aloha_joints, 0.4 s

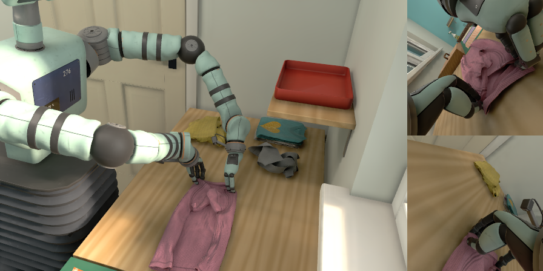R joints 91 11 -101 75 77 -35 18, 453 148 14, 20 -10 -97, 9 99 -8, 1, tips 13 34 103, 17 48 105, 3 47 104. L joints 93 43 -127 69 7 34 49, 567 151 14, 15 -8 -99, -8 99 -9, 0, tips 14 -35 102, 17 -47 104, 4 -48 104. Torso joints 228. Base. Camera 719 -689 723, -24 82 -52, 95 30 2
[1.624, 0.751, -2.222, 1.212, 0.119, 0.599, 0.861, 0.00, 0.014, -0.035, 0.102, 0.017, -0.047, 0.104, 0.004, -0.048, 0.104, 1.584, 0.196, -1.763, 1.317, 1.344, -0.605, 0.313, 0.02, 0.013, 0.034, 0.103, 0.017, 0.048, 0.105, 0.003, 0.047, 0.104, 0.228, 0.000, 0.000, 0.000]

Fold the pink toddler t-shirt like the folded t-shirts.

[1.630, 0.782, -2.207, 1.220, 0.114, 0.635, 0.844, 0.00, 0.015, -0.048, 0.097, 0.017, -0.037, 0.100, 0.004, -0.044, 0.102, 1.615, 0.199, -1.758, 1.353, 1.305, -0.650, 0.386, 0.00, 0.015, 0.048, 0.098, 0.017, 0.036, 0.101, 0.004, 0.044, 0.102, 0.228, 0.000, 0.000, 0.000]
